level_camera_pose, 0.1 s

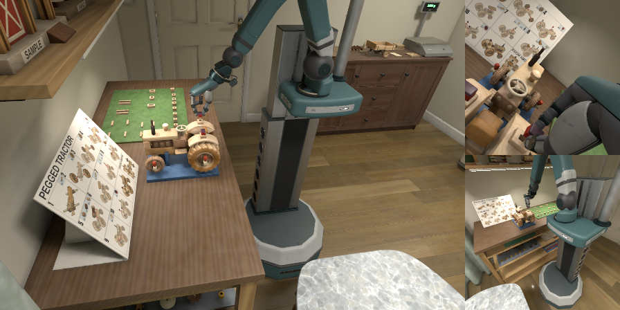R -102 520 972, -4 100 -6, -98 -5 -18, 1, tips 16 35 124, 16 58 126, 7 45 63. Base. Camera 1560, 3 59 80, 100 -4 0
R475630493496600494402495482001t500500500i500500500m500500500 B500500500

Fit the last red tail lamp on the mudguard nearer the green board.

R474631493496600494402495482000t502516495i502485494
